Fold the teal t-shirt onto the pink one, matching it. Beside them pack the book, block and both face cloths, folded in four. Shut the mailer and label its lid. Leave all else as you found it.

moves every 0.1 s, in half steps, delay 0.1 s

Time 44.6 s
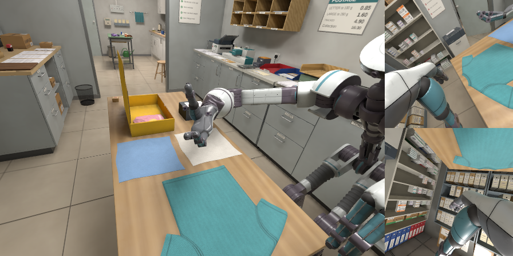C531 R501555360457430443515557419119t521486652i530630654m506630654e571599512 L589582299500600500592500539119t522514652i530370654m506370654e700579253

R446522495456506397500
R455524489456504399500
R467522484454502401500e486486469
R479518477454502401500e484482465
R490518471453502403500e484484463
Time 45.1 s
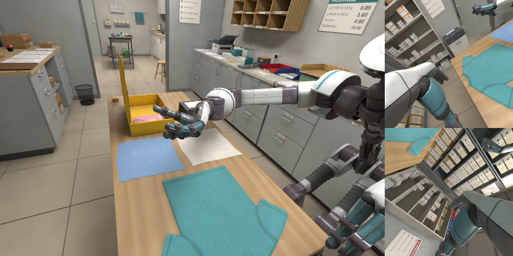C531 R486562360410474466536498407119t521486652i530630654m506630654e568597505 L589582299500600500592500539119t522514652i530370654m506370654e700579253

R498518466453502405500e486486461
R502520468457506405500e488488463
R506522470461510408500e486486459
R505530478467516412500e488486461
R503534488479522421500e490486463
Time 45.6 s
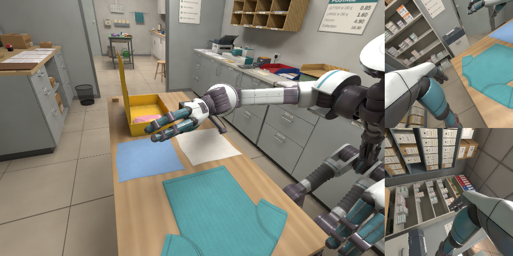C531 R485571351420550465493436423119t521486652i530630654m506630654e564593494 L589582299500600500592500539119t522514652i530370654m506370654e700579253

R500536502490524433500e492486467
R499540512497524444500e494488474
R499538518503524454500
R499536522506524460500
R501534526510524465500
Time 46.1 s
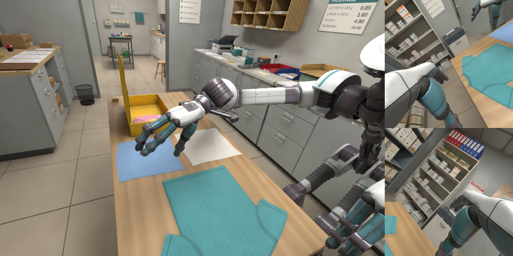C531 R486582351453583471444446437119t521486652i530630654m506630654e562590486 L589582299500600500592500539119t522514652i530370654m506370654e700579253

R504530528512522469500
R508526527512518473500
R511524525511516475500
R511522525511516477500
R511518523511516479500e497496482
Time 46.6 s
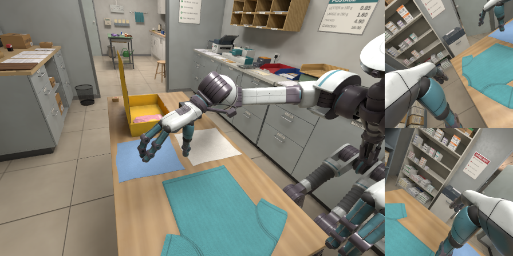C531 R489592360478597486418474448119t521486652i530630654m506630654e561587482 L589582299500600500592500539119t522514652i530370654m506370654e700579253

R513514521511514481500
R513512517509510482500
R511508515507508486500
R509508513507508488500
R507506510507506490500
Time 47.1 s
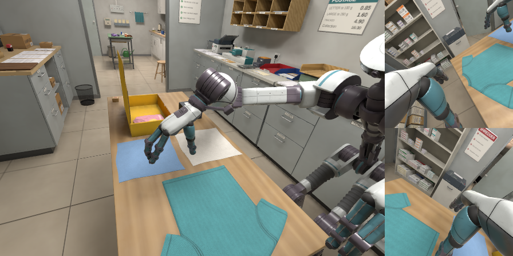C531 R493596365493600495410492456119t521486652i530630654m506630654e560586479 L589582299500600500592500539119t522514652i530370654m506370654e700579253

R506504508504504492500
R506502506504504494500
hold
hold
R500502500
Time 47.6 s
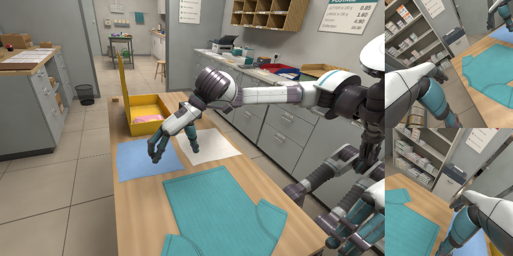C531 R495597368500600500408500461119t521486652i530630654m506630654e560585477 L589582299500600500592500539119t522514652i530370654m506370654e700579253

hold
hold
hold
R498502500t500501500i500499500m500499500 L456504503t500499500i500501500m500501500
R496504498t500504501i500496501m500496500 L413510509t500496501i500504501m500504500
R492510498t500505501i500495501m500495500 L393516512t500495501i500506501m500505500
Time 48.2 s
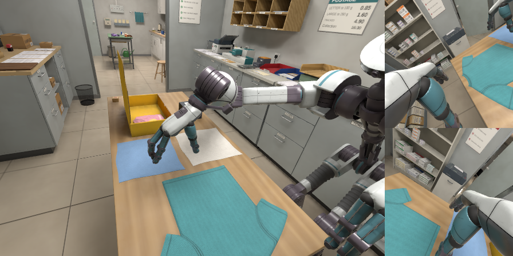C531 R495597368500600500408500461119t521486652i530630654m506630654e560585477 L589582299500600500592500539119t522514652i530371654m506370654e697580253

R492512498t500507501i500493501m500494500 L395516510t500493501i500507501m500506500
R496508498t500507500m500493500 L401514510t500493500i500505500m500507500e420504527
R500504498t500507500i500495500m500494500 L407512511t500493500i500505500m500506500e426500528
R498506498i500494500m500493500 L411514509t499495500i500506500m500507500e432502528
R496510498t500506500i500491499m500494500 L411518509t500494500m500506500
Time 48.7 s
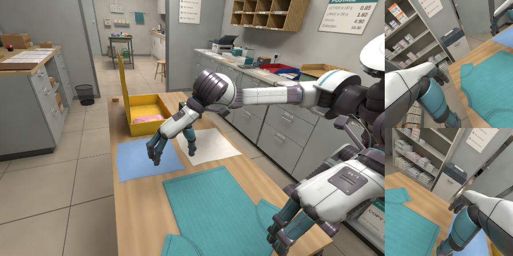C531 R494599367500600500408500461102t522497653i530620655m506620654e560586477 L559586302501600501592499539102t522503653i530381655m506380654e673582261

R496512498t500506500i500490499m500492500 L413518507t500494500i500506500m500508500
R496512498t500507500i500491500m500491500 L417518507t500494500i500508500m500509500
R496510498t500508500m500490500 L423518508t500493500i500510500m500510500
R498510498t500509500i500494500m500490500 L428520506t500491500i500510500m500510500
R498512498t500510500i500495500m500490500 L430522504t500489500i500510500m500510500e458498528
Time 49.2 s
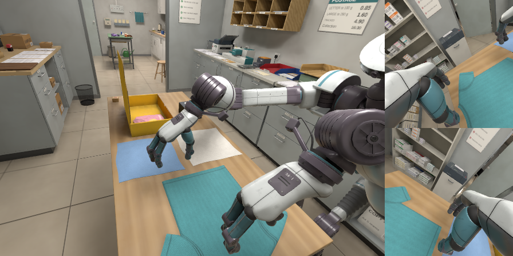C531 R493602367500600500408500461082t522506653i530606655m506609654e560588476 L539591304501600501592499539083t521495653i530391655m506391654e656583270

R496512498t500511500i500495500m500495500 L434522504t500489500i500504500m500505500
R496512498t500511500i500495500m500495500 L440522505t500489500i500504500m500505500
R496514498t500509500i500494500m500494500 L444522503t500491500i500506500m500506500
R496514498t500508500i500492500m500491500 L448522501t500491500i500509500m500509500
R498514498t500502500i500495500m500495500 L452522499498498502500t500498500i500506500m500505500
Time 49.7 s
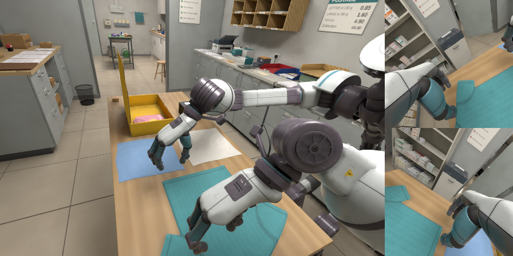C531 R492605366500600500408500461055t522522653i530598655m506597654e560589476 L521597305501600501592499539056t522478653i530402655m506403654e645583278

R498514498t500502500i500495500m500495500 L456524499t500498500i500506500m500505500
R498514498t500498500i500499500m499500500 L460524500t500498500i500504500m500501500
R496514498t500508499i500494499m500497499 L462526500t501486498i500510498m500505499
R496516498t499500500i500498500m500499500 L464526498t500499500i500501500m500501500
R498518498t500502500i500498500 L466528500500500502500
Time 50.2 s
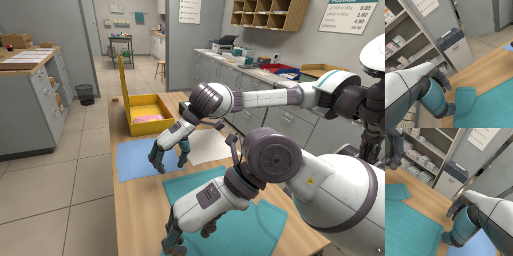C531 R491610365500600500408500461042t522527653i529590654m506589654e561591476 L508604305501600500592499539036t522469653i530415654m506412654e637584284

R498518498t501513497i500492498m500495499 L466530498e483502517
R498518498t500500501i500499500m500499500 L470532500
R498520498t499496501 L472530498i500499500
R498522498t499493501 L476534497
R496522498 L478534497
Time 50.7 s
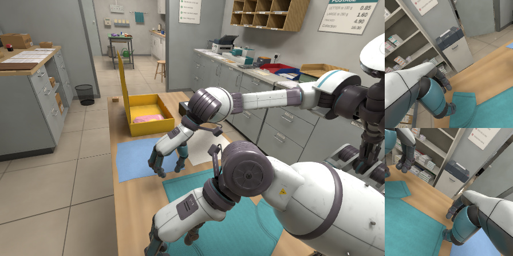C531 R491615365500600500408500461035t521531653i529586654m506586654e561594475 L499612305501600500592499539039t521472653i530413655m506412654e632586290

R496522498 L482536497
R498520498 L486532497
R500512498 L492520500
R500504500 L498506500
hold
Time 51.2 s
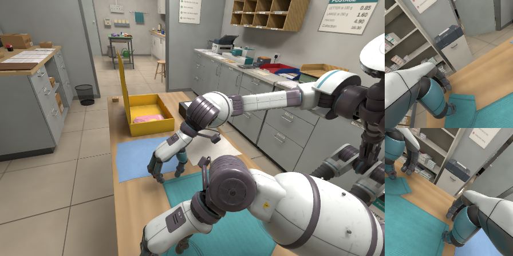C531 R490620364500600500408500461038t521529653i529587654m506587654e562596475 L495620304500600500592500539039t521472653i530413655m506412654e630589293

hold
R504508496 L500508504
R506516492 L500516506
R505518490 L500518506
R502514492 L500514504
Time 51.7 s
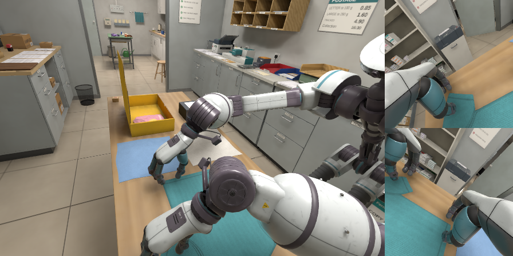C531 R491622363500600500408500461038t521529653i529587654m506587654e562597475 L495622305500600500592500539039t521472653i530413655m506412654e630590293

R502510496 L500512504
R502510500 L500510502
R500510500 L500510500
R500510500e502502506 L500510500
R500508500e500498506 L500508500
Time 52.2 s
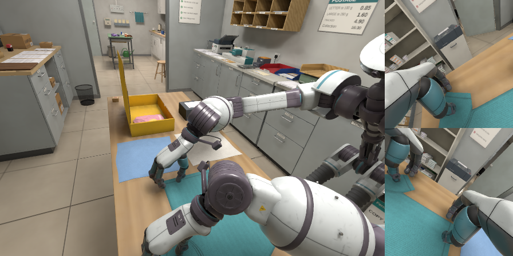C531 R491624363500600500408500461038t521529653i529587654m506587654e562599475 L495624305500600500592500539039t521472653i530413655m506412654e631592293

R500506500 L500506500
R500504500
R500502500 L500502500
hold
hold
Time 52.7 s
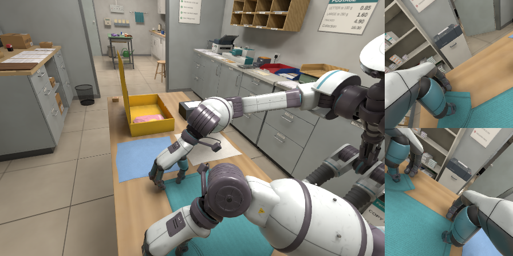C531 R491626362500600500408500461038t521529653i529587654m506587654e562599475 L495626305500600500592500539039t521472653i530413655m506412654e631593293

hold
R500502500 L500502500
R500504500 Le500494498
R500504500 L500504500
R500504500
L500506500
hold
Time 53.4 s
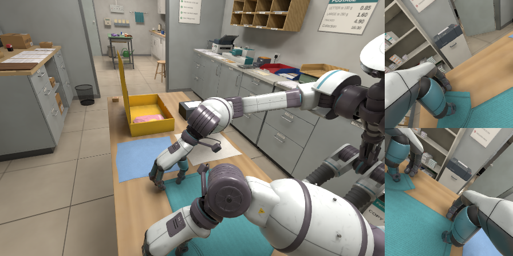C531 R491627363500600500408500461038t521529653i529587654m506587654e563599475 L495627306500600500592500539039t521472653i530413655m506412654e631592293

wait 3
R498502500 Lm499500500
hold
R498502500
Rt501500501
hold
hold
R500504500 Lm501500500
R500506500
R498508500t500499500
hold
hold
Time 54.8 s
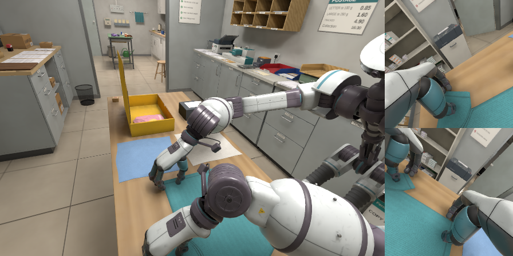C531 R491627363500600500408500461038t522529654i529587654m506587654e563599475 L495627306500600500592500539039t521471653i530413655m506413654e631592293

R502508500t500502499i500499500m500499500 L500504500t500499500i500502499m500501500
Rt500506499i500498500 L502504500t500495499i500505499
R504508502t501519496i500490498m500495499 L504504500t501482496i500513497m500506498
R504506502t503531491i500482495m500491497 L504504502t503469491i500520495m500510497
R504506502t504534487i500478493m500488496 L504502502t504467488i500521493m500512496
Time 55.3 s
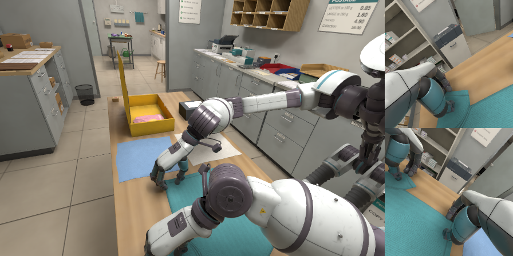C531 R492627363500600500408501461020t522541651i529580653m506584654e563599475 L496627306500600500592500539020t522460651i530423653m506417653e631592293

R504502502t503523491i500484495m500490497 L504500502i500515495m500510497
R504498502i500486495m500493498 L504498502t502483493i499514495m500507499
R504500502t503516494i499484495m501495500 L504500502t502483493i499515495m500505500
R504502502t503517493i499482494m501495500 L504500500t503482493i499517494m500504500
R504500502t503517492i499481493m500495499 L504500500t503481492i500519493m500505499
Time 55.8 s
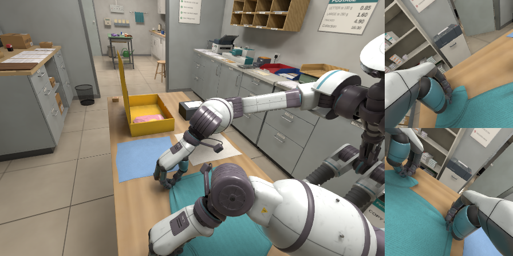C531 R493628363500600500408500461000t522557647i529574653m506571651e563600477 L497627306500600500592500539000t522446648i529429652m506430650e632593292

R504500502t503519491i500479492m500494498 L504500502t503479491i500520492m500505499
R506502502t504520491m500493498 L506500502i500521492m500505499
R506502502i500479492 L506500502t503478490i499522492m500505499
Rt504519491i499479491m500493498 Lt503477489i499523491m501505498
R504500500t504519491i498478491m500492497 L504502502t504476489i499523490m501506498
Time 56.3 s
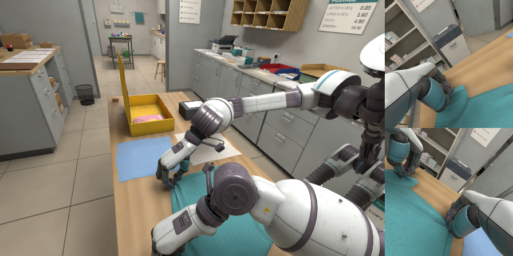C531 R494627364500600500408500461000t522561647i531568653m506570652e563600478 L498627307500600500592500539000t522446649i529429654m506433651e633593291

R504500500t503518491 Lt504475489i500523490
Rm501491496 L502502500
Rt504519491i498480492 Lt506474488i503525490m500507497
R500502500i498480491 Lm500508497
Lt504474487
Rt504520490i498478490m501490496 Lt505473487i500525489m501508497
